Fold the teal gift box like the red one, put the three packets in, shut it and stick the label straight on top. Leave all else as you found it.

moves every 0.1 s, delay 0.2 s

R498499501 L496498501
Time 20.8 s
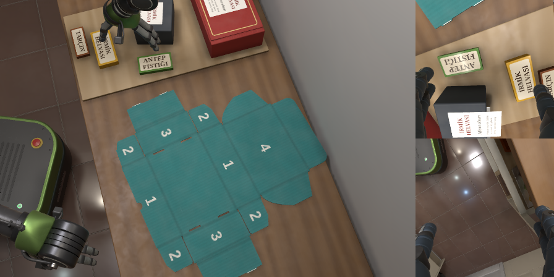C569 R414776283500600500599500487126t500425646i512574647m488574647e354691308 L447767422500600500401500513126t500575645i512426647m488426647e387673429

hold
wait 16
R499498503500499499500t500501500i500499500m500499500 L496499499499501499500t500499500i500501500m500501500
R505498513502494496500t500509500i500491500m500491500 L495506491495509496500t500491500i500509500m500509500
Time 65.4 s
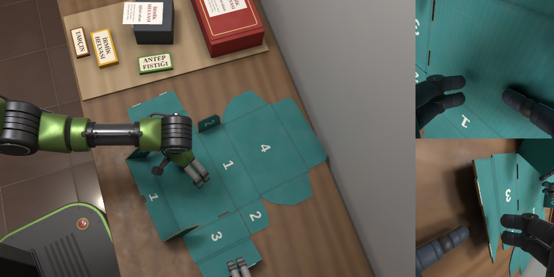C569 R518792272477572566476430567037t500473630i512526631m488526631e441732245 L490798335534588466440548564042t500528627i512470631m488470631e397729343

R491505521t500509496i500493498m500493498
R493493516503500501500t500513493i500490496m500490496
R495480512507500503500t500499501i500500501m500500501
R496468512510500504500t500501500i500498500m500498500
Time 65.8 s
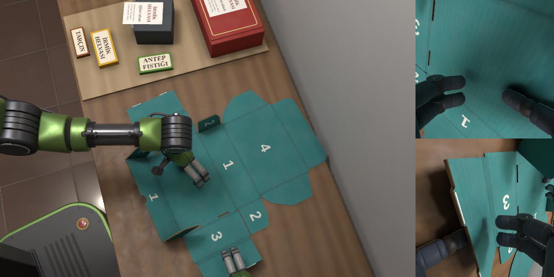C569 R514797280477572566476430567022t500481627i512520629m488520629e438733248 L490798335534588466440548564042t500528627i512470631m488470631e397729343

R494463515512500505500t500492506i500503503m500503503
R492462519511500504500t500495505
R490464522510500504500t500495505i500502502m500502502
R489468524507499503500
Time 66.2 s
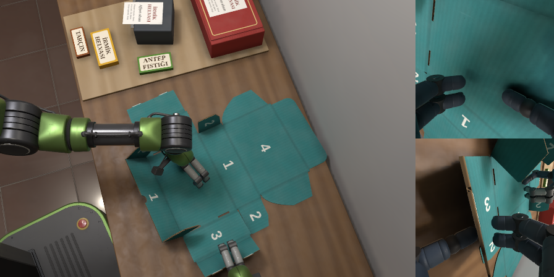C569 R511787285474564573478423560016t500483627i512516629m488516629e437734247 L490798335534588466440548564042t500528627i512470631m488470631e397729343

R489473525505499502500
R490480523t500501499
R492487520502500501500t500502499
R495493514t500503498
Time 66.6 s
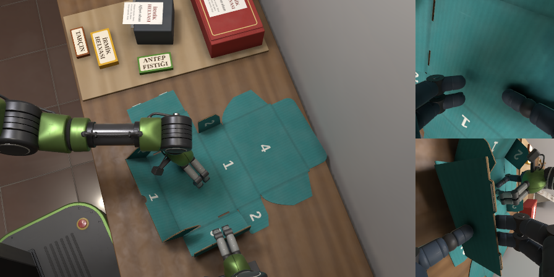C569 R508775292472556578481417552024t500477632i512518631m488518631e435734248 L490798335534588466440548564042t500528627i512470631m488470631e397729343

R499499506t500503499m500499499
R505508492498500499500t500503499m500498499
R511516480494500498500t500504499
R515525472488500496500t500503499m500498499
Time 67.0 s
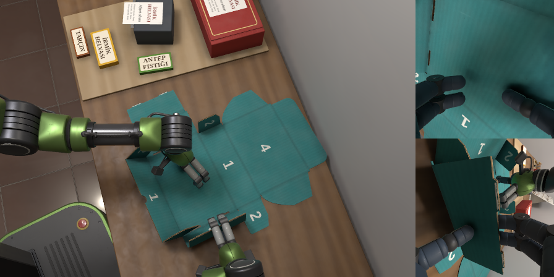C569 R505772297472555579481416551024t500478631i512518631m488520631e434735249 L490798335534588466440548564042t500528627i512470631m488470631e397729343

R517527469484500495500t500502499
R516515472483500494500
R514497475486500495500t500500499
R513480477491500496500t500499500
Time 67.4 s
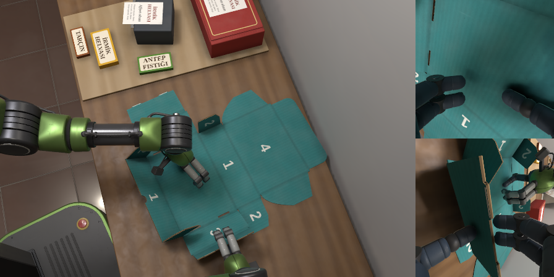C569 R509777290473562574479422558019t500482630i512518631m488518630e435734248 L490798335534588466440548564042t500528627i512470631m488470631e397729343

R512472478 Lt500524508
R509478484
hold
hold
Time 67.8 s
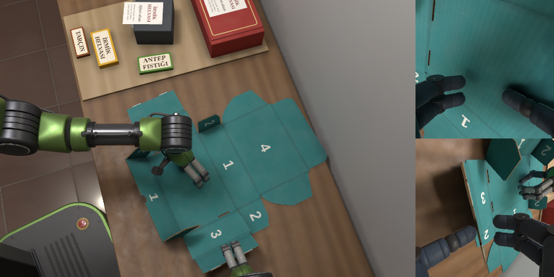C569 R514775279478574563474433569019t500481629i512518631m488518630e438733248 L490798335534588466440548564042t500528627i512470631m488470631e397729343

R501500501
hold
R503500503498500501500t500496500i500504500m500505500
R512498514491501505500t500487500i500512500m500513500 Lt500524507
R523495528482501508500i500512500
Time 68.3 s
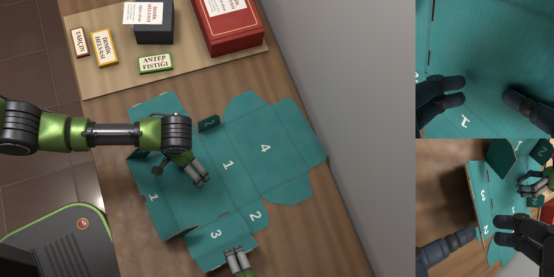C569 R515772277477574563474433569020t500481629i512518631m488518630e439733247 L490798335534588466440548564042t500528627i512470631m488470631e397729343

R537498544476499505500
R545507554475497499500
R542527552482498492500
R532546544491501488500
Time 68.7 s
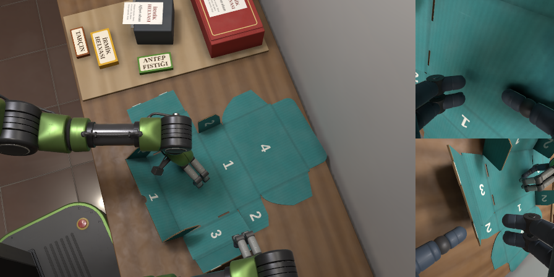C569 R522771284473582550479444580043t500469629i512529631m488529630e450727254 L490798335534588466440548564042t500528627i512470631m488470631e397729343

R517559531502505489500 Lt500525508
R507561521509507491500
R499550514509506495500
R496535510 Lt500525507
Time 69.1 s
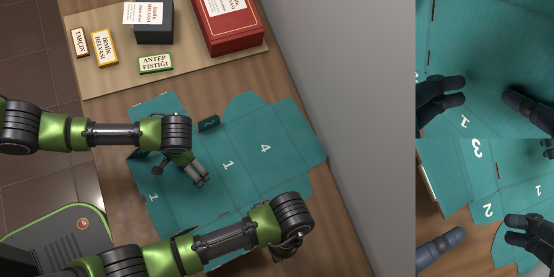C569 R533781298479591537474459587045t500468629i512531631m488530630e460718265 L490798335534588466440548563041t500528626i512470631m488470631e397729343

R496519509
R497510509
R496504509500500499500
R496502510
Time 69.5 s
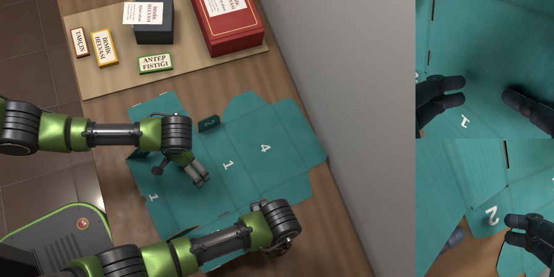C569 R533797304487588545476453585045t500468629i512531631m488530630e459719265 L490798335534588466440548564042t500528627i512470631m488470631e397729343

R496498507t500499501
R498492505
R498487505
R497482506t500502500 Lt500525507
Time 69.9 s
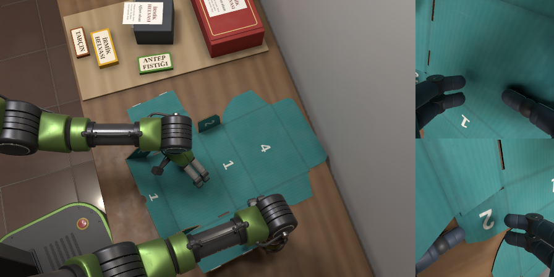C569 R532798306488589545476454585045t500468629i512531631m488530630e457720266 L490798335534588466440548564042t500528627i512470631m488470631e397729343

R495479509t500503500
R494478512t500504500
R492479515t500505499
R492481516t500507499
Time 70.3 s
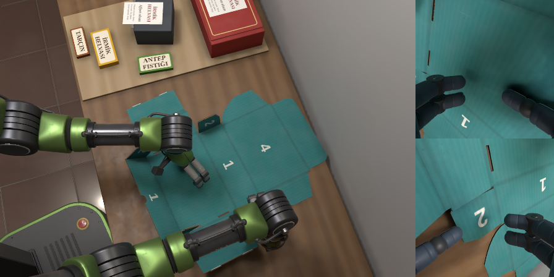C569 R532792308488589545476454585049t500465630i512531631m488530630e456721266 L490798335534588466440548564042t500528627i512470631m488470631e397729343

R496486507
R502494495502500501500t500507499
R510511480505500502500t500505499
R514526472508500503500t500500499
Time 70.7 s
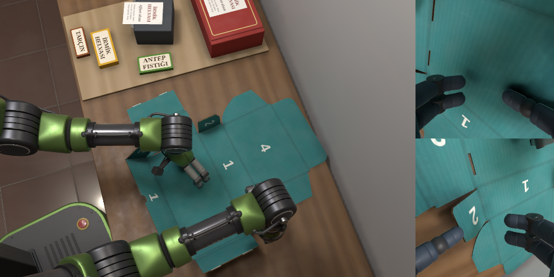C569 R530784311488589544476454585046t500468630i512531631m488530630e454722267 L490798335534588466440548564042t500529627i512470631m488470631e397729343

R511535479510500503500t500497500
R505534493510500503500
R498524508507500502500
R494512516
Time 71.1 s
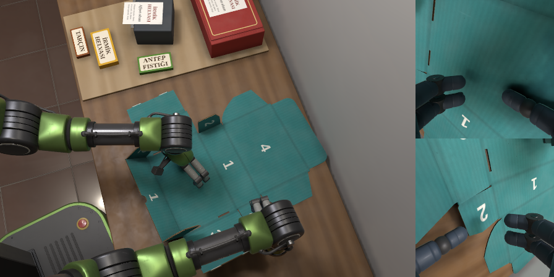C569 R533790304485585551477447581043t500470629i512531631m488530630e457721263 L490798335534588466440548563042t500528626i512470631m488470631e397729343

R493499517501502500500
R494489516500503500500
R494482516500503500500
R493477518500503500500
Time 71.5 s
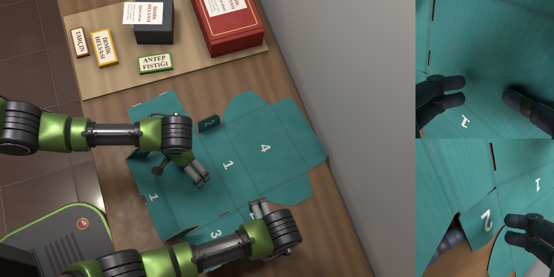C569 R532796308484581557478441578045t500469629i512531631m488530630e458720263 L490798335534588466440548564042t500528626i512470631m488470631e397729343

R491476522500503500500
R489478525500503500500 Lt500524508
R487483528500503500500
R487488530500503500500
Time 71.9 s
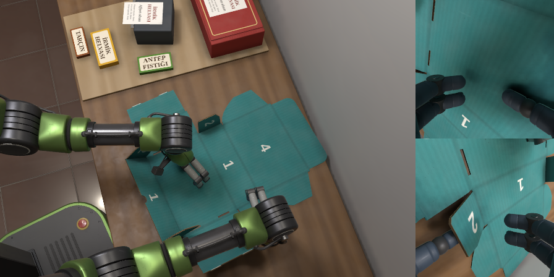C569 R530788313487581557481441579046t500468629i512531631m488530630e454722264 L490798335534588466440548564042t500528626i512470631m488470631e397729343

R487495531499503500500
R487501531498504500500t500501500
R487508531497504500500
R488513529497504500500
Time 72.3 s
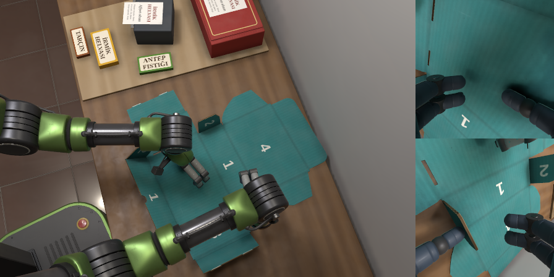C569 R525783323489581557484442580046t500468629i512531631m488530630e451723268 L490798335534588466440548564042t500528627i512470631m488470631e397729343

R490517525498504500500
R492520521498504500500
R494522516498503500500
R496522512498502500500
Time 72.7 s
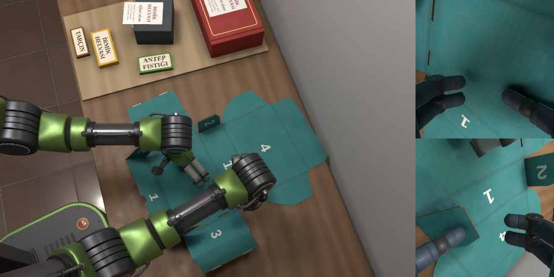C569 R521786332492583555487444582045t500468629i512531631m488530630e450722273 L490798335534588466440548564042t500528627i512470631m488470631e397729343

R497519508498502500500
R499514505
R500509503t500500501
R500506502t500498502 Lt500525507
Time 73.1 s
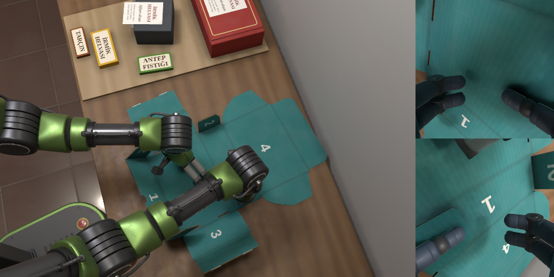C569 R519793337494584554490446584045t500469629i512531631m488530630e451721276 L490798335534588466440548564041t500528627i512470631m488470631e397729343

R501497499501499500500t500497503
R502486495502498501500t500496503
R506474487503496501500t500496503
R510465479504495501500t500497501
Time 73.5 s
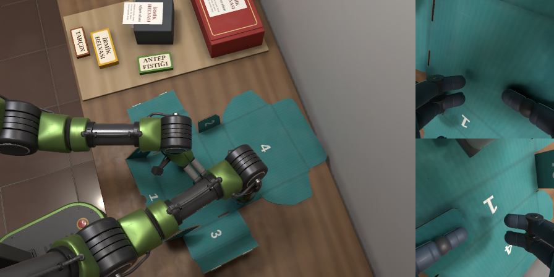C569 R519794338495585553491447584043t500471628i512531631m488530630e451720277 L490798335534588466440548564042t500528626i512470631m488470631e397729343

R515464469504495500500
R516468464504495501500t500500499
R513478473t500501499
hold
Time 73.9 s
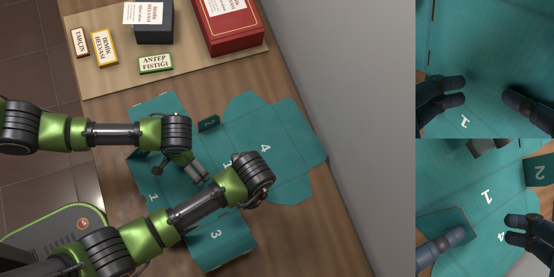C569 R521784331491583555487444582047t500467631i512531631m488530630e450723272 L490798335534588466440548563041t500528626i512470631m488470631e397729343

hold
hold
hold
R513496505502495501500
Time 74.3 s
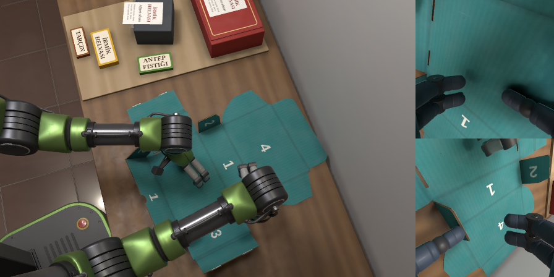C569 R524778324489581557485442580046t500468630i512531631m488530630e451723268 L490798335534588466440548564042t500528626i512470631m488470631e397729343

R525492510504491501500
R537497517507490501500
R539509521509492500500
R528524522514501502500
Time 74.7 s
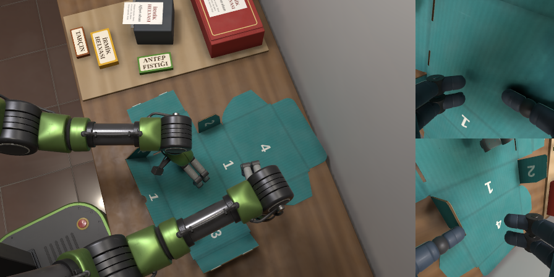C569 R528777326486580558481440578046t500468630i512531631m488530630e455720270 L490798335534588466440548564042t500528627i512470631m488470631e397729343

R512536520518511504500
R496533511515514505500 Lt500526507
R488520502
R486504496
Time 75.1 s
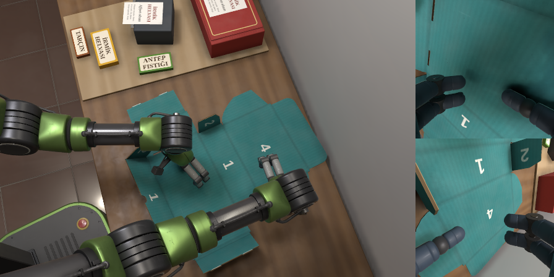C569 R538781332482572567479431569046t500468630i512531631m488531630e469707273 L490798335533588466440548563042t500528626i512470631m488470631e397729343

R487494495500500500500
R488488495
R486486494499498500500
R482486492
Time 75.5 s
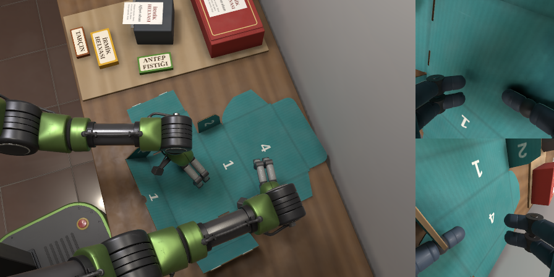C569 R534786333487564576488423563046t500468630i512531631m488531630e463714270 L490798335534588466440548564042t500528626i512470631m488470631e397729343

R479486491499498501500
R476487489499498501500t500500499
R473490488499497501500
R472493487 Lt500525507
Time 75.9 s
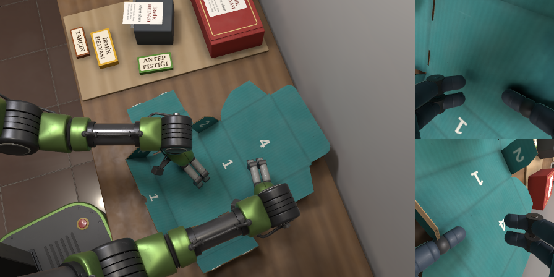C569 R529780331486565575486424563045t500469630i512531631m488530630e456720267 L490798335533588466439548563042t500528626i512470631m488470631e397729343

R471496487500498502500
R471500487500499502500
R472504488499499501500t500497501
R475508489499500501500t500496502
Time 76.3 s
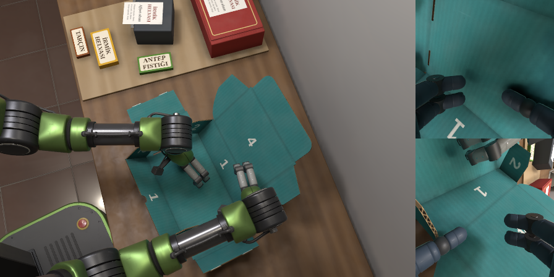C569 R520776326483566574484425564043t500471628i512531631m488530630e448727263 L490798335534588466440548563042t500528626i512470631m488470631e397729343

R477511490
R481513492t500495502
R485515494500500501500t500495502
R491513497t500494502
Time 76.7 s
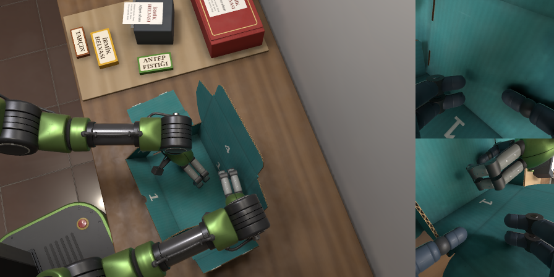C569 R511777322483567573483425564043t500471628i512531631m488531630e439731260 L490798335534588466440548564042t500528626i512470631m488470631e397729343

R494512498t500493503
R496511500
R497510501501501503500t500490504
Rt500489504
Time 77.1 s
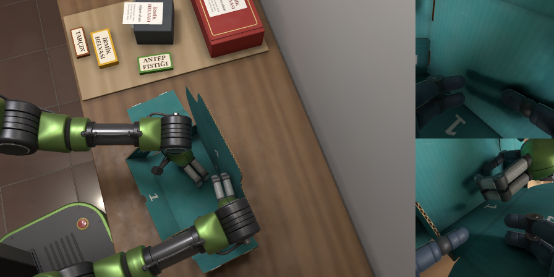C569 R508779320483568572482426565041t500473628i512531631m488531630e436733258 L490798335534588465440548564042t500528627i512470631m488470631e397728343

Rt500488504
Rt500487504 L498515500
L498503500
Rt500486505 L497488500
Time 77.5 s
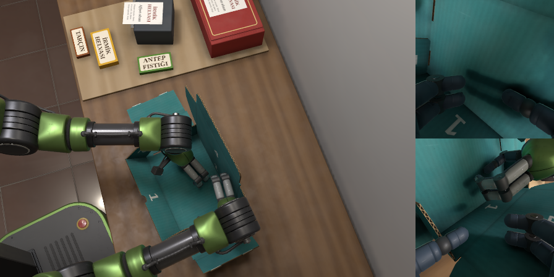C569 R508779320483568571482427566042t500472628i512531631m488531630e436733259 L490798335534588465440548564042t500528627i512470631m488470631e397729343

Rt500485505 L489468500495500499500
L479451500492499499500
Rt500484505m500500501 L471438498486498495500t500501500
Rt500484505 L466436496482498491500t500489496
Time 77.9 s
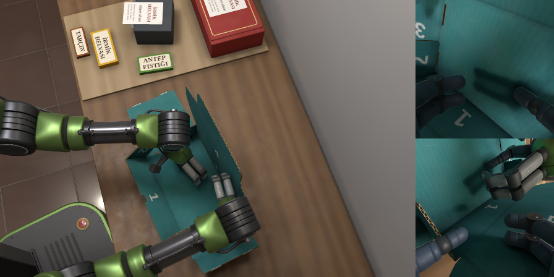C569 R508779320483569571483427566042t500472628i512531631m488531630e436733258 L489793335534587464440549563058t500544633i512470631m488470631e395730343

Rt500484504 L456450495479498489500t500486496
Rt500484504 L447469494478498490500t500488497
Rt500483504 L445497495479498493500t500494498
L451520497482499495500
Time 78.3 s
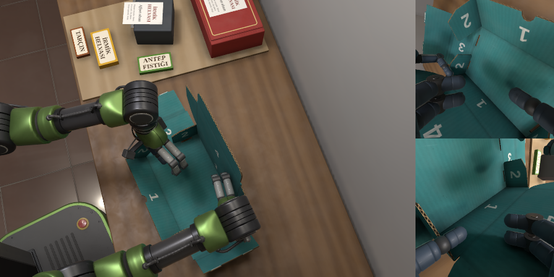C569 R508778321484569571483428567043t500470629i512531631m488530631e436733259 L476771333543574448444567548049t500536631i512470631m488470631e381736345

Rt500483503 L471528501488500497500
L492524504493500498500
L510513508495497502500
Rm500501500 L519505512492493506500
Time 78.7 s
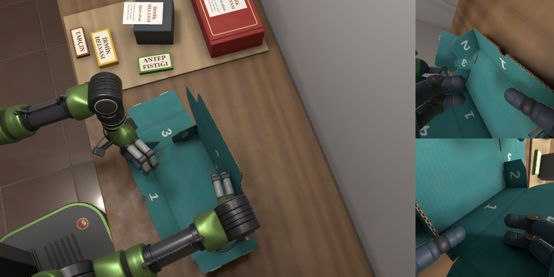C569 R508778321484569570483428567045t500468630i512531631m488530631e436733259 L461776333548559435448578534045t500532630i512470631m488470631e361740344

L525500516488488511500
L530501520484485514500
Rt500486503 L533504524480482516500
L533507526476481517500
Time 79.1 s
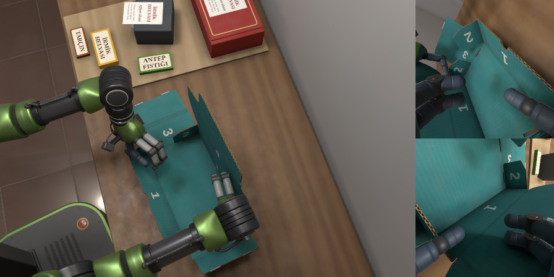C569 R508778321484569571482428567046t500467630i512531631m488531631e436733259 L467777337549557435438576520045t500531629i512470631m488470631e366739346

L531512527472480518500
L528516526468479517500
L521519523466479516500
Rt500487503 L514520519465480515500
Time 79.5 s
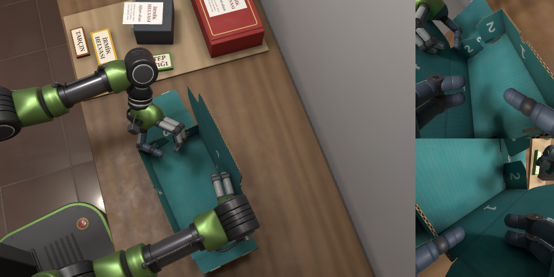C569 R508778321484569570482428567046t500468630i512531631m488531631e436733259 L477777346552551432421559484044t500531629i512470631m488470631e381735353

L507520514469483513500t500502501
Rm500499499 L503519509475486510500
L501517502482491506500t500503501
L501517497489494502500
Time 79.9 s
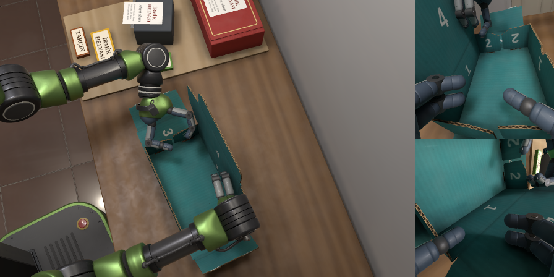C569 R508778321484569570483428567046t500468630i512531631m488531631e436733259 L483781353558537428419528449044t500531629i512470631m488470631e392729363

Rt500487503 L500515495494497499500
hold
hold
hold
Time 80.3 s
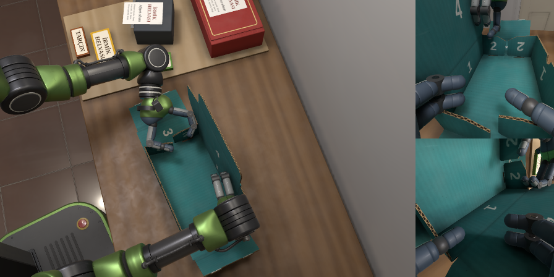C569 R508778321484569570482428567046t500468630i512531631m488530630e436733259 L483783353561532427421515441046t500533629i512470631m488470631e396725367

R497503500t500488503 Lt500500501
R498493497
R500482483503499507500
R503474465503497509500t500494501 Lt500499501
R505474447505496510500t500504499
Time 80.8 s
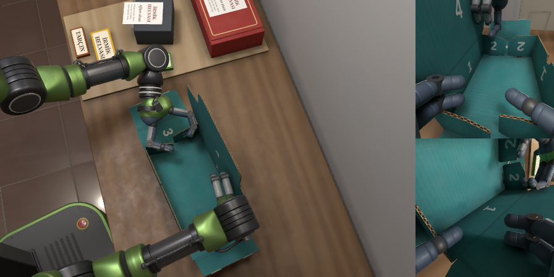C569 R508778321483569571482428567049t500465631i512531631m488530630e436733259 L484783353561532427421515440047t500533630i512470631m488469631e396726366

R504481435507496509500t500509498 Lt500498500i500501500m500502500
R506491429509496505500t500510498 Lt500496498i500503499m500503499
R508499427509497500500t500507498 Lt500494498i500504499m500505499
R510509429509499496500
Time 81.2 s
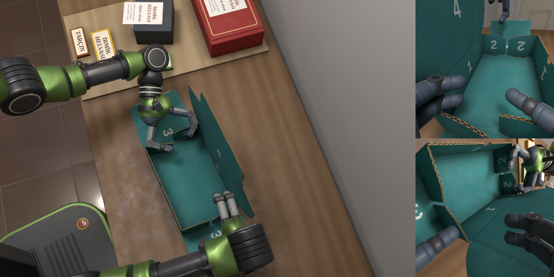C569 R508769305474563573488422562052t500462632i512531631m488530630e438733253 L484783353561532428421515440047t500533630i512470631m488468631e395726366

R510519432508501493500 Lt500497500i500501500m500504500
R507535441505502491500 Lt500499501i500499500m500503500
R504547453503503489500 Li500498500m500502500
R500549470500503490500 Lt500500501
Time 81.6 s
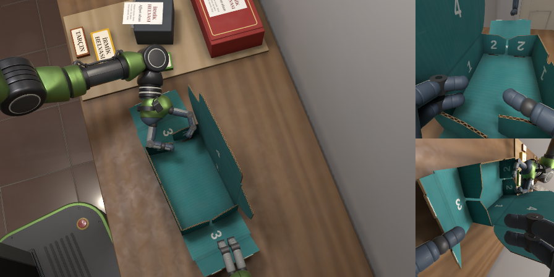C569 R511770279474555580485416553045t500468630i512531631m488530630e438734244 L484783353561532428421515440041t500530628i512473630m488470630e395726366

R498543485498504491500 Lm500501500
R498527495497503494500 Lt500500501
Li500499501
Lt500501501
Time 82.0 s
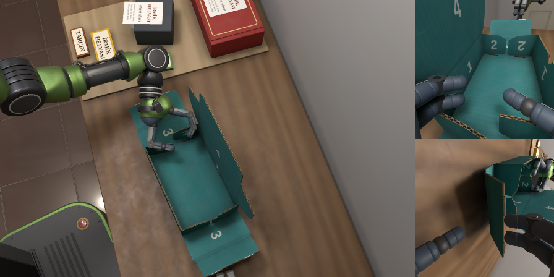C569 R512785266483555582477417551045t500468630i512531631m488530630e432735241 L484783353561532428421516440043t500530628i512471630m488469630e395726366

Lm500501501
Li500499500
hold
hold
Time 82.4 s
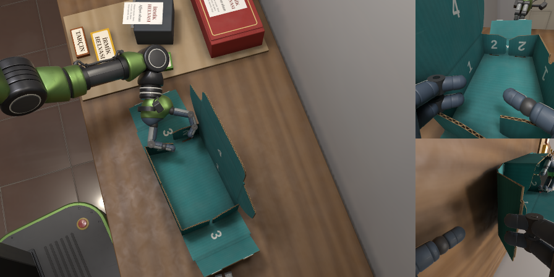C569 R511789266486557581475419553045t500468630i512531631m488530630e430736241 L484783353561532428421516440044t500530629i512471631m488469630e396726366

hold
R499500502
hold
hold
R500500501
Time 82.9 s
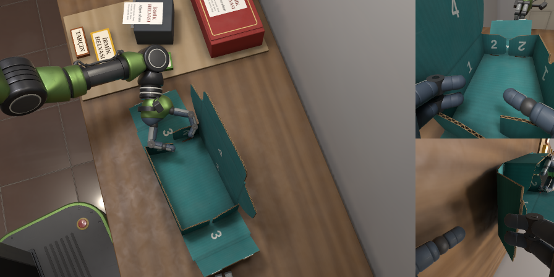C569 R511789266486557581475419553045t500468630i512531631m488530630e430736241 L484783353561532428421516440045t500530629i512470631m488468631e396726366

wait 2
R495506510499500500500t500505500i500495500m500495501
R490512520
R486514528t500505500i500495500m500495500
R486510530t500502499i500498499m500498499
R486508530501500501500t500506497i500495498m500496498
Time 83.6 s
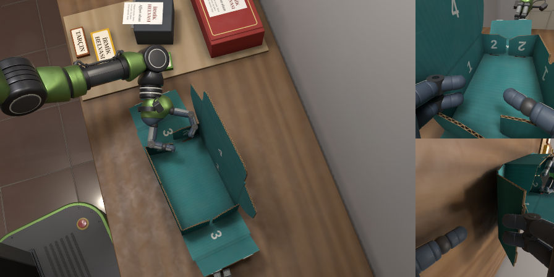C569 R510790268486558581476419553039t500472630i512528631m488527631e428737242 L484783353561532428421516440045t500530629i512470631m488468631e396726366

R487505528504500501500t500510495i500492497m500493497
R489502525507500503500t500508497i500493498m500494498
R489500524510500505500t500496503i500501502m500502502
R488498526513500506500i500504503
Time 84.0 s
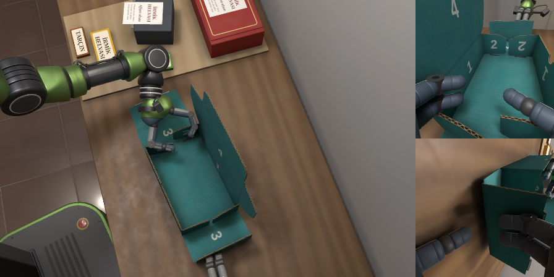C569 R505793278485556581476418552027t500478627i512523629m488522629e424738244 L484783353561532428421516440045t500530629i512470631m488468631e396726366

R487497527514500507500t500492504i500505503m500504502
R488493525514500507500t500495502i500504502
R490489520512500506500
R492485517
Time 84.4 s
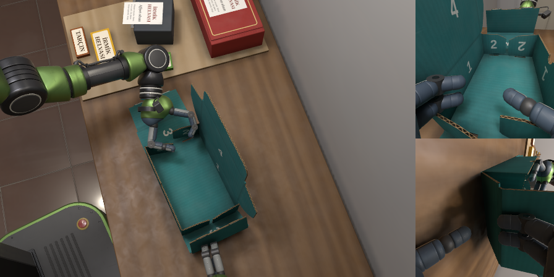C569 R502791286483546587480412543032t500474630i512523630m488523631e423738244 L484783353561532428421516440045t500530629i512470631m488468631e396726366

R493483516t500501500
R493483517499500499500t500502499
R491486519496500498500t500503499
R491489520492500496500
